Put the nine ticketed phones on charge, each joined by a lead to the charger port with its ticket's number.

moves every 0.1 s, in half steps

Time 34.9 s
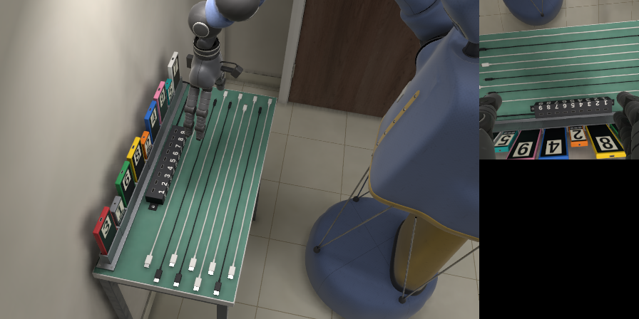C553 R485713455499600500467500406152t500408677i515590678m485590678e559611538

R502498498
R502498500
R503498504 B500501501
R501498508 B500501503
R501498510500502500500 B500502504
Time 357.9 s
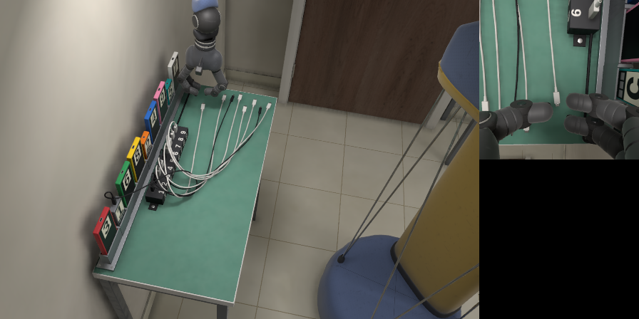C553 R477754511494600495402495520014t500481658i515517660m485517660e568645578

R502514528512496486500e457496477
R502508516509496491500e470498484
hold
hold
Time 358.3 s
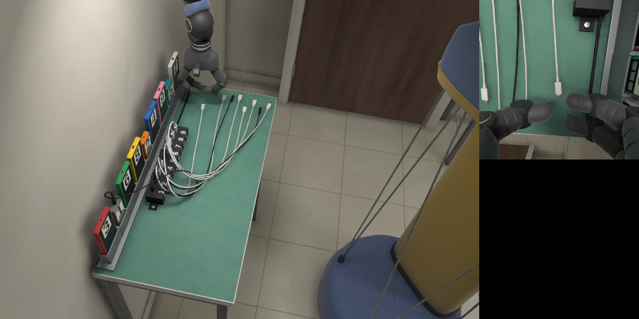C553 R477757514500600500402500518014t500481658i515517660m485517660e562643575

hold
hold
R501506494500498500500e495504495
R503518490500494500500e491506491
R502530484500490500500e484506488
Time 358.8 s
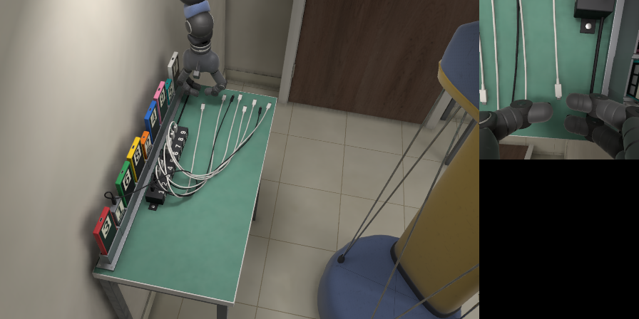C553 R477758513500600500401500516014t500481658i515517660m485517660e561643574

R503538477500486500500e480506485
R503540475500484500500e480508483
R503540477500484500500e485518482
R502534486
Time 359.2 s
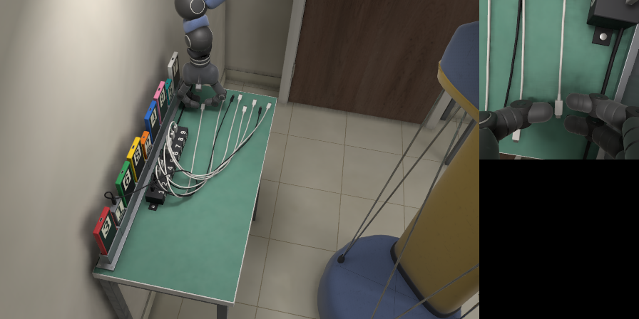C553 R477767509500600500400500505014t500481658i515517660m485517660e557645571

R503528496
R502518500
R504514499
hold
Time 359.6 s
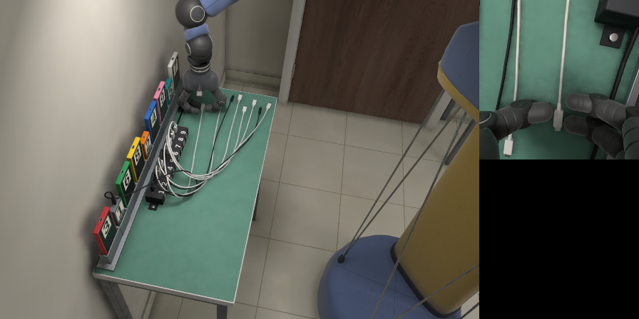C553 R477772508500600500400500504014t500481658i515517660m485517660e557648570

R504502497
Rm500501501
hold
Ri500501501
R504498499t500500501
R504496497
R504496497i500501501
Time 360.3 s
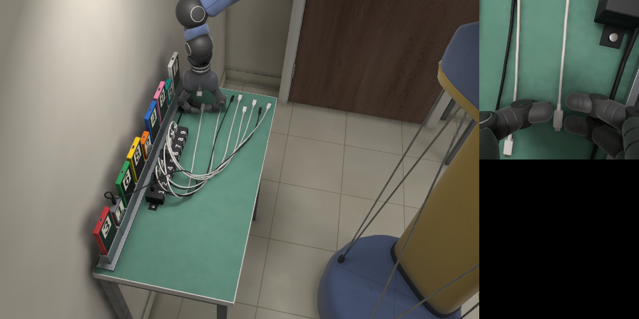C553 R477772508500600500400500504014t500481659i515517660m485517660e557648570

R505496495i500501501m500502501
R506500497
R504504497
Rm500501501
